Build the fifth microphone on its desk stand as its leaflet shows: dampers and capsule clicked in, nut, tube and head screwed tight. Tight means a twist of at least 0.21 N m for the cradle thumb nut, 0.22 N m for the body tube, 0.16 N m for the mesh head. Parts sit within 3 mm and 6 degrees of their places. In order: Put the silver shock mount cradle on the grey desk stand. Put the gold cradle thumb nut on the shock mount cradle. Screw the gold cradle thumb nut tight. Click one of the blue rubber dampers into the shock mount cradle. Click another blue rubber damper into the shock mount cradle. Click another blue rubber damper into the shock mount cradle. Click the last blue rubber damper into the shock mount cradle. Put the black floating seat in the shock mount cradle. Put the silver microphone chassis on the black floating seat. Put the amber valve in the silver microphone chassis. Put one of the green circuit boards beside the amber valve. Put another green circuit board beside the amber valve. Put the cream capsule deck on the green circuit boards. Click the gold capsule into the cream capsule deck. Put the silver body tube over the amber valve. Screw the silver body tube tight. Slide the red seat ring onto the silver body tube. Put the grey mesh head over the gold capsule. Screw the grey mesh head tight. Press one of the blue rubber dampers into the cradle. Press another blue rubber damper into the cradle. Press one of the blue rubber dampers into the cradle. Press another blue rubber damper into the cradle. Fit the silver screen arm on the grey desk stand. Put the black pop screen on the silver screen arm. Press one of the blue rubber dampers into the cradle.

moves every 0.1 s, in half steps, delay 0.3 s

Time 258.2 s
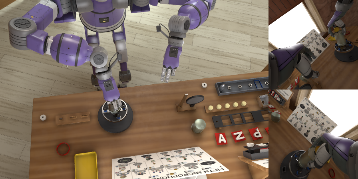C564 R484739354500600500535500406046t513514624i525574625m506576624r489543556e402675391 L541727381496598479519521596046t515484624i524423625m506423625r490460566e593701471

R498520501503528501500
hold
R498520501
hold
hold
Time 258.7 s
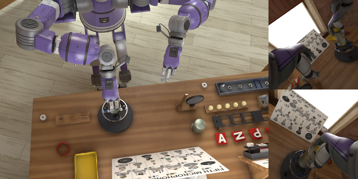C564 R484739354501600500505500400046t513514624i525574625m506576624r489543556e409674390 L541727381496598479519521596046t515484624i524423625m506423625r490460566e593701471

R498520501503518501500e521500497
R498520501503536501500
R498520501503544501500
R498522501503542501500
R498522501503528501500
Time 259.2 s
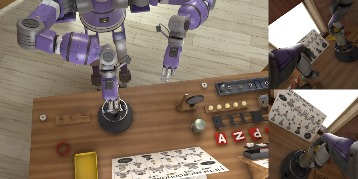C564 R484739354501600500493500400046t513514624i525574625m506576624r489543556e412673390 L541727381496598480519521596046t515484624i524423625m506423625r490460566e593702471

hold
hold
hold
R498520501504514503500
R498520501504526503500
